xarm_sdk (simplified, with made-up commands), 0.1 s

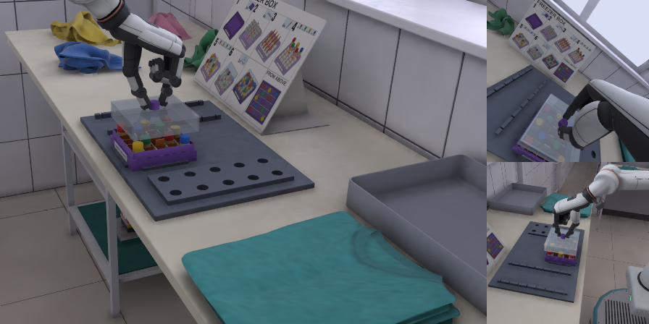R 582 76 995, 5 0 -100, 100 1 5, 7, tips 21 44 177, 23 82 179, 9 63 92, -14 60 82, -31 59 75. Base. Camera 138 -1096 1460, 44 79 -43, 88 -47 5
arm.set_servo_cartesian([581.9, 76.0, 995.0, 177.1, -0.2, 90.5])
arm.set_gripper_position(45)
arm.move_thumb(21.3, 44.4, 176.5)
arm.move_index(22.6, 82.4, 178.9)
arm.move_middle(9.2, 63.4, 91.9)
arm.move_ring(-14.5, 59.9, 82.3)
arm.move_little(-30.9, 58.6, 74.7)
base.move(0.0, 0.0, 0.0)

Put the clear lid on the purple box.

arm.set_servo_cartesian([575.4, 76.0, 988.0, 178.0, -0.2, 90.6])
arm.set_gripper_position(0)
arm.move_thumb(21.8, 51.7, 174.8)
arm.move_index(23.4, 76.3, 177.2)
arm.move_middle(9.1, 63.5, 92.2)
arm.move_ring(-14.6, 59.7, 82.8)
arm.move_little(-30.2, 58.4, 74.9)
base.move(0.1, 0.2, 0.0)
